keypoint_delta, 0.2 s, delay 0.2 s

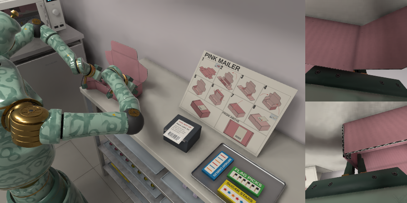R -97 731 947, 40 79 47, -77 0 64, 9. L -262 743 1084, 51 70 51, -71 0 71, 2. Base. Camera 775, 0 65 76, 100 0 0

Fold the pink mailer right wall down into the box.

R502517501494501505501499500 L501510501501504493494504499 B500500500
